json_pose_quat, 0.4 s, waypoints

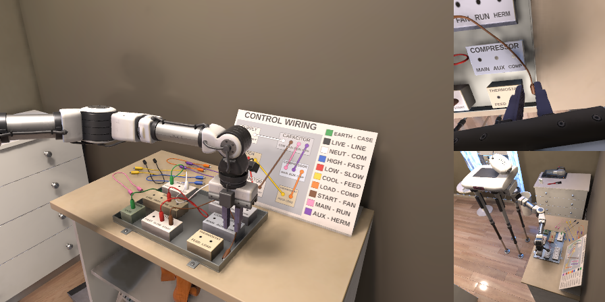R 654 -499 83, -1 0 -100, 12 -99 -1, 19. Base. Camera 90 -835 560, 78 49 -39, 53 -85 1
{"arm": {"position": [0.654, -0.499, 0.083], "rotation": [0.002, -0.998, -0.062, 0.004], "gripper": 0.019}, "base": [0.000, 0.000, 0.000]}

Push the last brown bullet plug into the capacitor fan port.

{"arm": {"position": [0.655, -0.502, 0.061], "rotation": [0.001, -0.998, -0.062, 0.001]}, "base": [0.000, 0.000, -0.001]}
